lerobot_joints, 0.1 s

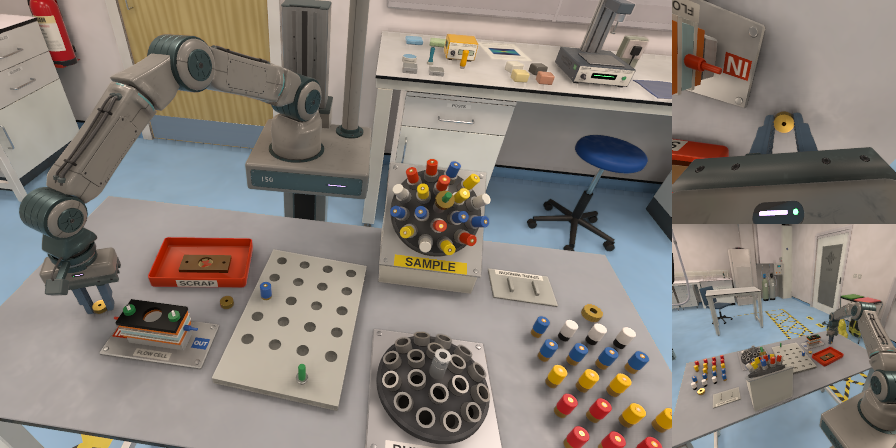R joints 30 58 9 63 -9 59 -43, 658 -286 16, 1 0 -100, 38 -93 0, 24. Torso joints 518. Camera 1119 184 653, -77 -4 -63, -9 99 5
{"j1.pos": 30.1, "j2.pos": 58.2, "j3.pos": 9.0, "j4.pos": 63.2, "j5.pos": -8.9, "j6.pos": 58.8, "j7.pos": -42.9, "grip.pos": 22, "t1.pos": 518.3}

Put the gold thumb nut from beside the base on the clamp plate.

{"j1.pos": 30.3, "j2.pos": 57.6, "j3.pos": 9.4, "j4.pos": 63.2, "j5.pos": -9.1, "j6.pos": 59.5, "j7.pos": -44.3, "grip.pos": 16, "t1.pos": 518.4}
